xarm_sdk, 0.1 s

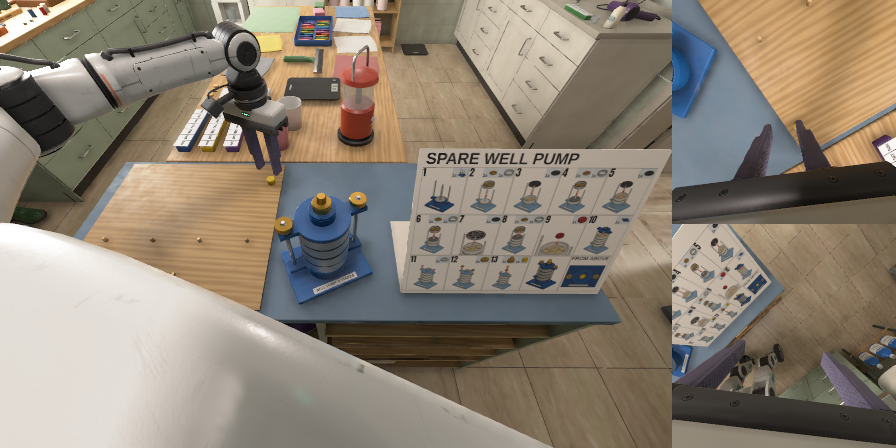R 361 -399 1201, 0 0 -100, -48 -88 0, 128. L 524 373 925, -1 0 -100, 4 100 0, 39. Base. Head 23 54. Camera 137 28 1364, 54 23 -81, 39 -92 0
right.set_servo_cartesian([361.1, -399.3, 1200.9, 180.0, 0.1, -28.5])
right.set_gripper_position(850)
left.set_servo_cartesian([524.5, 372.6, 924.9, 179.9, -0.3, 177.5])
left.set_gripper_position(260)
base.move(0.0, 0.0, 0.0)
head.move(22.8, 54.4)

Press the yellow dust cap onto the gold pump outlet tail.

right.set_servo_cartesian([361.2, -399.5, 1200.8, 180.0, 0.1, -28.5])
left.set_servo_cartesian([539.8, 395.3, 905.9, 179.7, 0.2, 184.0])
head.move(22.7, 54.3)
